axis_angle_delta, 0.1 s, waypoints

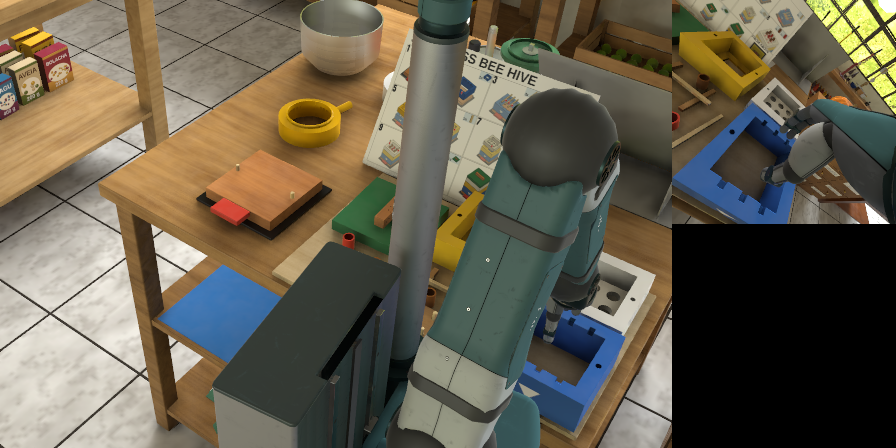R 109 431 138, 0 2 -100, 14 99 2, 62, tips 15 8 125, 21 85 126, 4 85 125. Base. Camera 163 -486 1053, -33 68 -66, 88 47 4

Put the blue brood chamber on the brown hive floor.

position: -0.1 -0.1 -3.0; rotation: 0.51 0.70 0.49 0.1; gripper: 6.2; thumb: 0.0 0.0 0.0; index: 0.0 0.0 0.0; middle: 0.0 0.1 0.0
base: 0.0 0.0 0.0
